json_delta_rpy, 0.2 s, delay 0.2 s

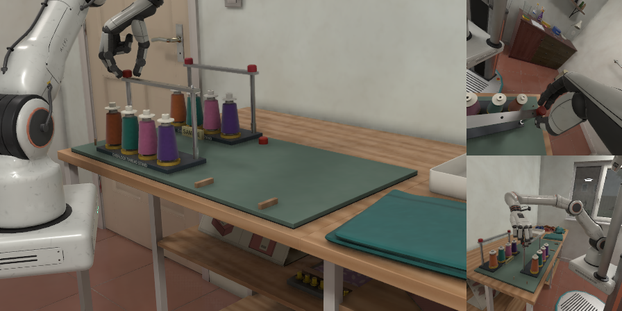R 270 554 223, 0 0 -100, -100 2 0, 27, tips 21 42 177, 34 90 178, 9 91 178, -14 57 94, -31 56 84. Base. Camera 281 -1173 466, 15 95 -28, 99 -17 -3

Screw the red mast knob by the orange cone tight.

{"arm": {"position": {"x": 0.0, "y": -0.7, "z": -0.6}, "rotation": {"roll": -0.2, "pitch": 0.0, "yaw": -11.9}, "grip": 0.03, "thumb": {"thumb_x": 0.7, "thumb_y": 5.0, "thumb_z": -2.6}, "index": {"index_x": -0.9, "index_y": 0.2, "index_z": -1.8}, "middle": {"middle_x": -0.9, "middle_y": 1.3, "middle_z": -1.7}, "ring": {"ring_x": 0.0, "ring_y": 0.2, "ring_z": -3.8}, "little": {"little_x": 0.8, "little_y": 0.5, "little_z": -3.5}}}
